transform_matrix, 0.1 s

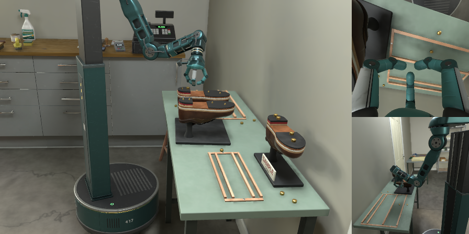R 356 -298 157, 0 0 -100, 57 82 0, 20, tips 0 -18 136, 16 9 136, -16 9 136. Base. Camera -408 -1746 657, 38 84 -39, 91 -40 3
matrix: -0.825 0.566 -0.004 0.356 0.566 0.825 -0.003 -0.298 0.002 -0.005 -1.000 0.157; gripper: 0.020; thumb: 0.000 -0.018 0.136; index: 0.016 0.009 0.136; middle: -0.016 0.009 0.136
base: 0.000 0.000 0.000

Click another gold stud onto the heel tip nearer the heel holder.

matrix: -0.825 0.565 -0.001 0.371 0.565 0.825 0.000 -0.261 0.001 0.000 -1.000 0.119
